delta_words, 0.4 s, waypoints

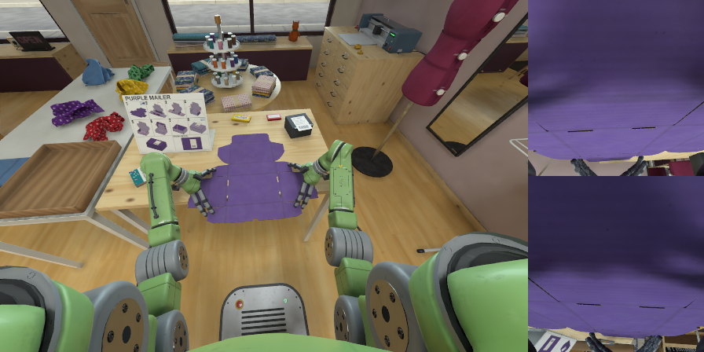R 131 649 440, -52 86 4, 5 8 -100, 126, tips 19 -100 127, 18 102 129, -18 102 129, -18 -102 129. L -222 649 409, 50 85 13, -12 -8 99, 126, tips 19 100 127, 18 -102 129, -18 -102 129, -18 102 129. Base. Camera 646, 0 79 61, 100 0 0

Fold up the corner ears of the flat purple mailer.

R left 7 down 4 tipaway 1 cw 3t500499500i500500499m500500499r500500499 L right 6 down 4 away 1 tipaway 1 ccw 3t501500500i500499500m500499500r500501500
